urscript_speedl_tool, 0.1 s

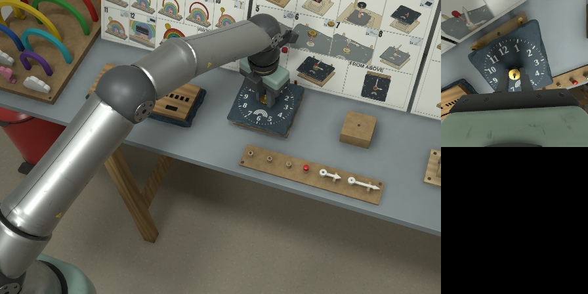R 6 1079 821, 0 100 0, 74 0 -67, 22. Camera 1150, -8 84 54, 100 9 0

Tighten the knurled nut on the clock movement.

speedl(in_tool([0.000, 0.000, 0.000, 0.00, -0.01, 2.00]), a=5)
rq_move(255)
